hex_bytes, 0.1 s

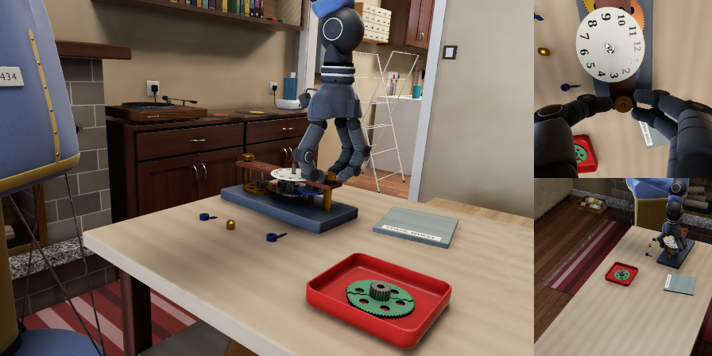R 124 192 731, 0 100 0, 79 0 61, 28, tips 0 -27 159, 15 25 160, -15 24 160. Camera 278, 1 26 97, 100 -4 0

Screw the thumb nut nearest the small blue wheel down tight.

7F57FA80A80D7EC5A4D1F800800800800800800800800800
